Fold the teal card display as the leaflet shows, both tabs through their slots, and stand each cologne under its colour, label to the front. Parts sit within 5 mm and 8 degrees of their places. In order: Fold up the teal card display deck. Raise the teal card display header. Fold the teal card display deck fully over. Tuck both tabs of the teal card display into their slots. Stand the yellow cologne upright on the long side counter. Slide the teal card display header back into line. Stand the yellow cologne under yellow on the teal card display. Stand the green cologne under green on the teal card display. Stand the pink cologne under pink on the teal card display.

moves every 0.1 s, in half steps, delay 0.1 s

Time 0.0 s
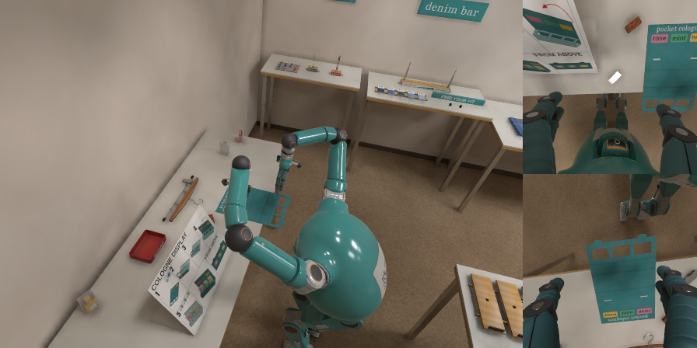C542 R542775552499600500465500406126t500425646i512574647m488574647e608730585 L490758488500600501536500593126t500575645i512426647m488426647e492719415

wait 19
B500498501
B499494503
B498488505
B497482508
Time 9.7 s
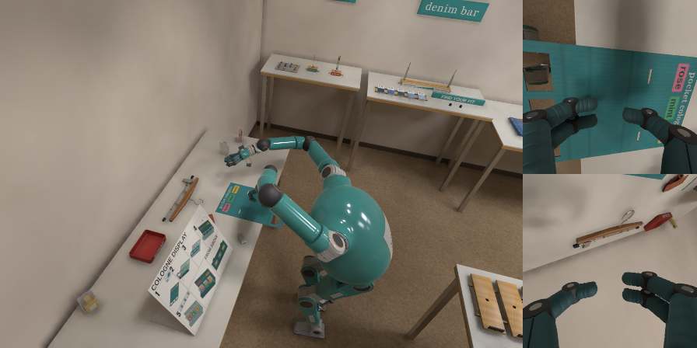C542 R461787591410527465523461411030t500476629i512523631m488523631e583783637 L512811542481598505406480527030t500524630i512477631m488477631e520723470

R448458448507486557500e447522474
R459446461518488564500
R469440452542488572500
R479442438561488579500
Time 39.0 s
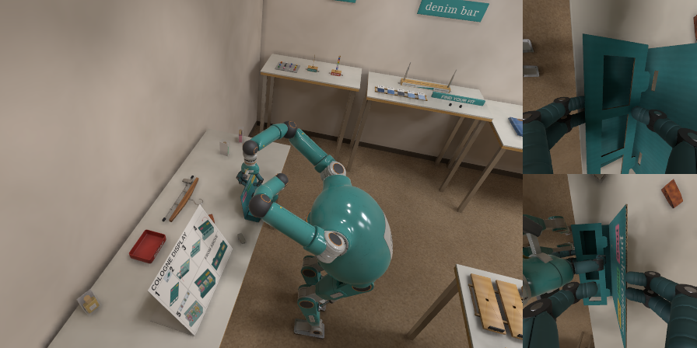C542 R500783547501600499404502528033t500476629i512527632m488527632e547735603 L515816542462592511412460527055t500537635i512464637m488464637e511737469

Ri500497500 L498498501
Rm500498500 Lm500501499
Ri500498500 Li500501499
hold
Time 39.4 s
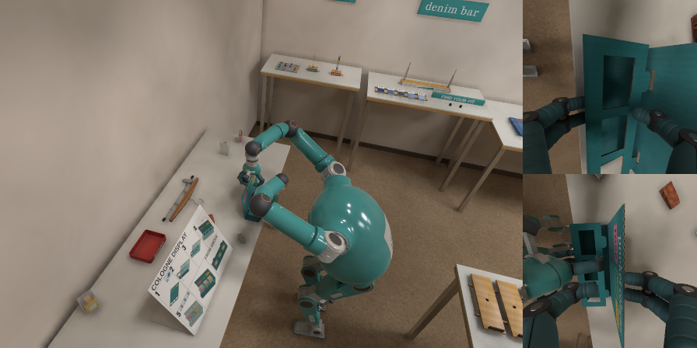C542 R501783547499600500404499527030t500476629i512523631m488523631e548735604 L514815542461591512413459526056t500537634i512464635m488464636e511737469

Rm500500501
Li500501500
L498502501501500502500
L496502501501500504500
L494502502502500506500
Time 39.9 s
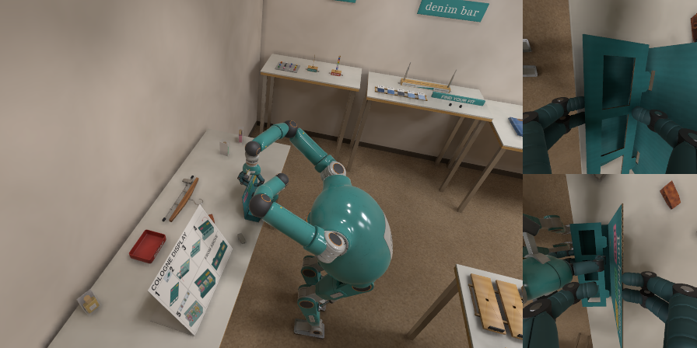C542 R501784547500600500404500527029t500476629i512522630m488522630e548735604 L514815542461591512413459526056t500537634i512464635m488464635e511737469

Rm500502502 L492502503t500499500
L492502503501500504500i500502500m500502500
L492502503501500504500
Ri500501502 L492502503
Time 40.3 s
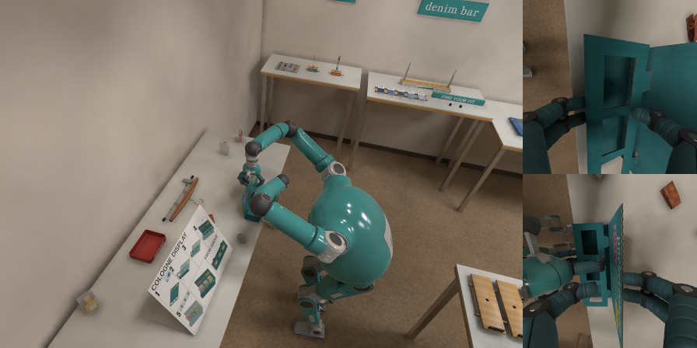C542 R501784547500600500404500527029t500476629i512522630m488522630e548735604 L513815542458590513414456526056t500537634i512463635m488463635e511737469

L492504503501500502500m500503500
Rm500503502 Li500503500
Ri500502502 L494506502i500503501
L492506503m500503500
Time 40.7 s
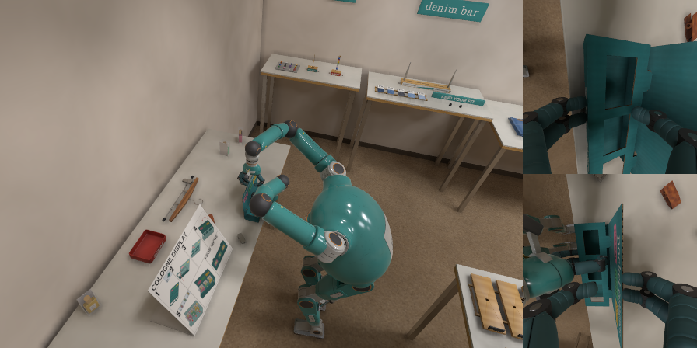C542 R501784547500600500404500527029t500476629i512522630m488522630e548735604 L513816542456589513415454526056t500537634i512463635m488463635e511737469

L492508503i500503501
L492510503
Li500504500m500504500
L494508502
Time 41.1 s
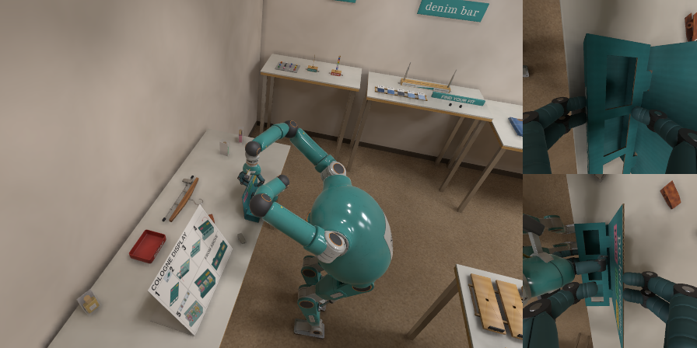C542 R501783547500600500404500527030t500476629i512523631m488523630e548735604 L513816542456589513415454526056t500537634i512464636m488464635e511737470

Lm500503501
hold
hold
R505510502501502502500e505494502
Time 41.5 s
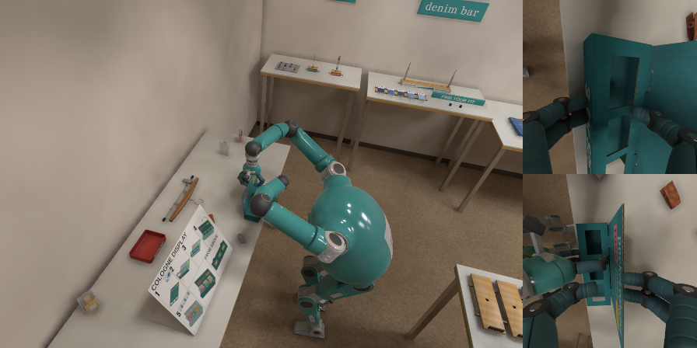C542 R501783547500600500404500527030t500476629i512523631m488523630e548735604 L513817542456589513415454526054t500537634i512465635m488465635e511737470

R510510505501502504500i500500502 Lm500501501
R514510504504500505500
R515510501504500507500 Li500501500
R512506498503500508500i500500499m500499500 Lt500500501i500499500m500500499
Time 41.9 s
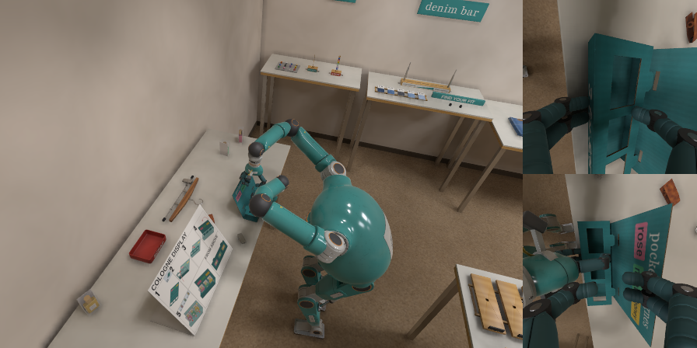C542 R503785547496600502404495528031t500476629i512523632m488525632e550733606 L512817542456589513415454526053t500537634i512467635m488466636e511737470

R511500496501500508500 L502502499501500502500i500498500m500499499
R508500497m500498498 L502500499501500504500
R504500499501502502500m500499499 L500500500503500508500
L500500500503500509500i500499500m500499500
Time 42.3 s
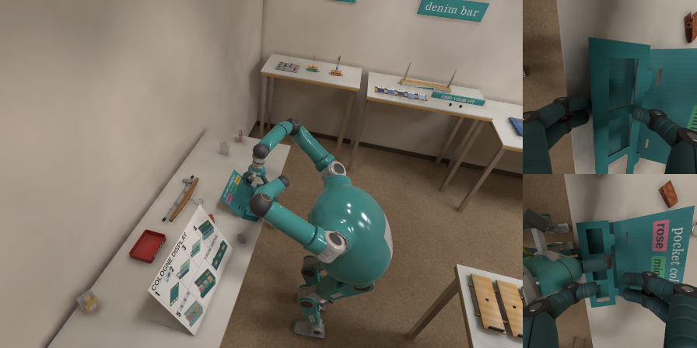C542 R505785547491600502405490528030t500476629i512523631m488523631e552733607 L512817543454588514416452525054t500537635i512465635m488465635e511737470

R500500500501500502500 L500498500501500510500
R500500500 L500498500501500510500
R502500499 L498500501503500508500t500500499
L498500501502500506500
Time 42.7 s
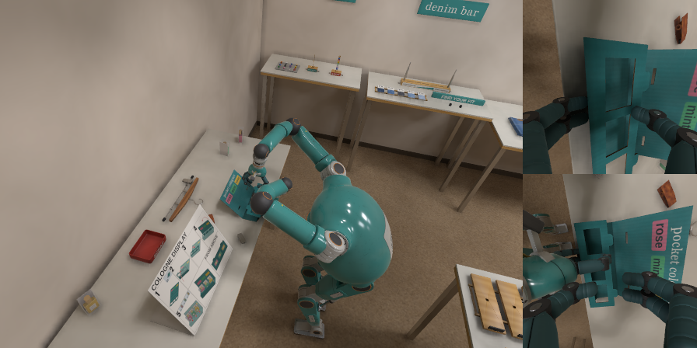C542 R505785547490599503405489528030t500476629i512523631m488523631e552732607 L512816543448584516420445524055t500536635i512465635m488465635e512736472

L498500501501500504500t500501499
hold
hold
hold
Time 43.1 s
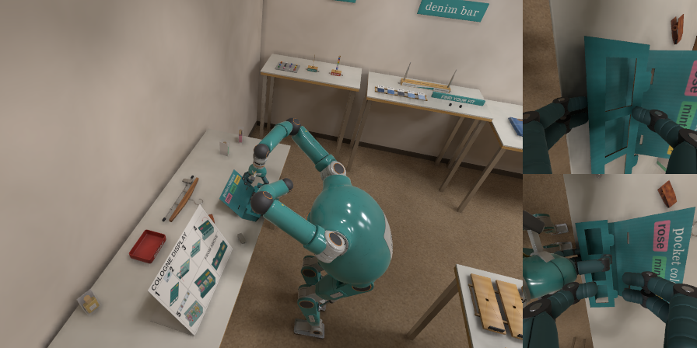C542 R506785547490599503405489528030t500476629i512523631m488523631e552732607 L512816543446582516421443524055t500537634i512465635m488465635e513736472

R484502503499500498500 Lt500500501
R467506507498498494500
R443508513498498488500
R424510518497498484500
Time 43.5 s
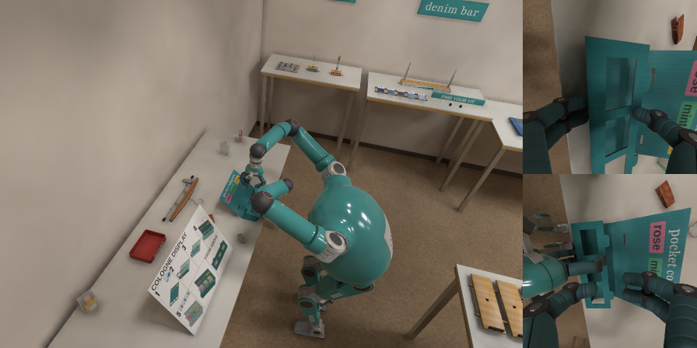C542 R501785548493600502404493528030t500476629i512523631m488523631e550734606 L512816543446582516421443524055t500537634i512465635m488465635e513736472

R413512519494498483500e457520455
R413512519494498483500 Le504492501
R415514518497498484500 Lt500499500
R420520519497498486500
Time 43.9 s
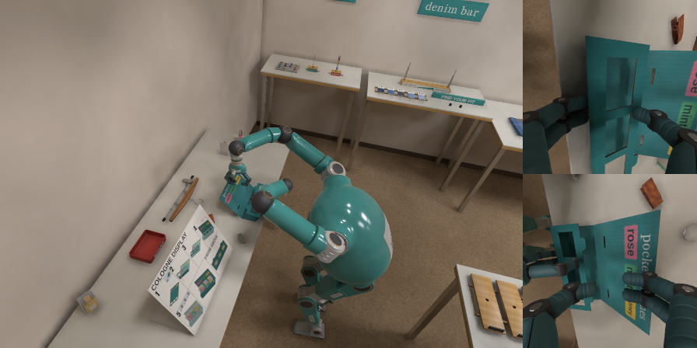C542 R483788552507600498404507526030t500476629i512523631m488523631e541738597 L512816543446582516421443524055t500537635i512465635m488465635e513736472

R436530516498498488500
R451536512497500491500
R467536509498500494500
R479528505499500496500
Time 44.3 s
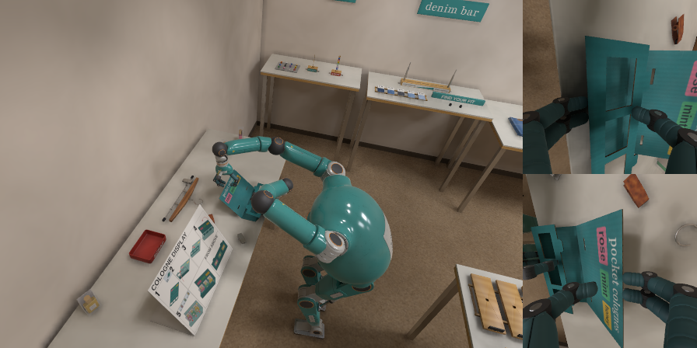C542 R470794555516599495405517525030t500476629i512523631m488523631e532746582 L512816543446582516421443524055t500537635i512465635m488465635e513735472

R488516502
R496506501
hold
hold
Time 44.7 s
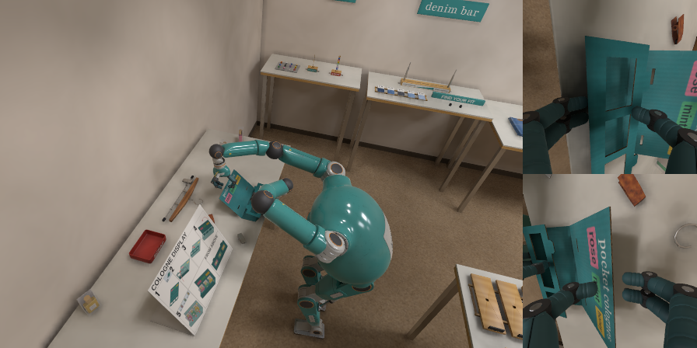C542 R468797555517598495405518525030t500476629i512523631m488523631e529750578 L512816543446582516421443524055t500537635i512465635m488465635e513735472

hold
R503506501
R507512502499500498500
R513514500
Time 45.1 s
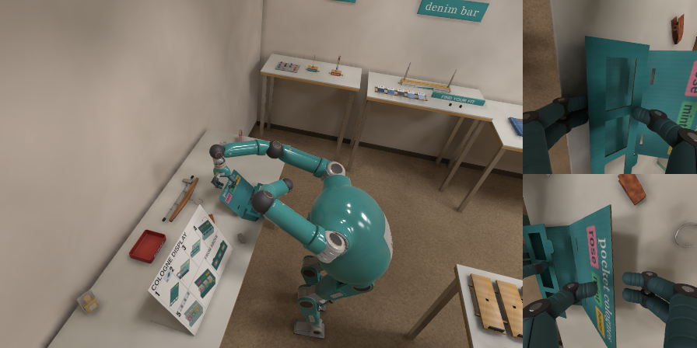C542 R469798556517598495405518525030t500476629i512523631m488523631e530750579 L512816543446582516421443524055t500537635i512465635m488465635e513735472

R516508497499500498500
R520504495
R521500495t500503500i500497500m500497500
R521492495499502498500t500503499i500497499m500497499
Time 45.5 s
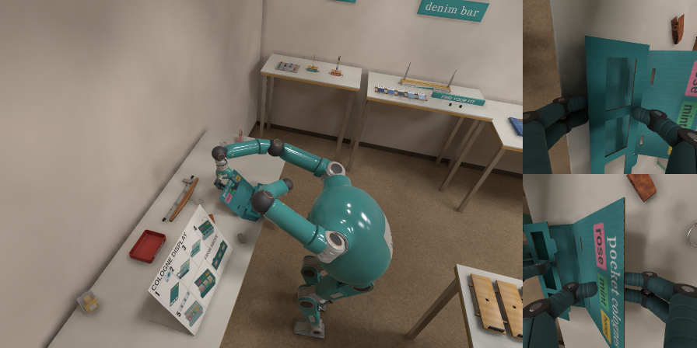C542 R472800555518598495405519525030t500476629i512523631m488523631e531750583 L512816543446582516421443524055t500537634i512465635m488465635e513735472

R521484495499500496500t500502500i500497500m500497500
R520480495499500496500t500503500i500496500m500496500
R517478494500500494500t500501499i500498499m500498499
R517478494499500492500t500506497i500494497m500494497
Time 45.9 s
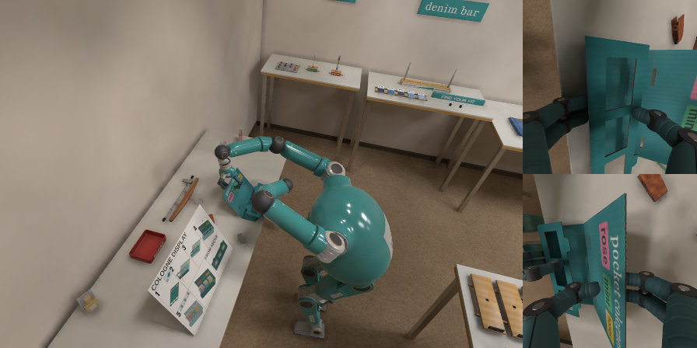C542 R477796554521598494406521525022t500480629i512519631m488519631e533748587 L512816543446582516421443524055t500537634i512465635m488465635e513735472

R517482494497500492500t500507497i500494497m500494497
R516486497497500492500t500509496i500493497m500492497
R512490498t500505498m500495499
R508492497499500498500t500503499i500497499m500497499
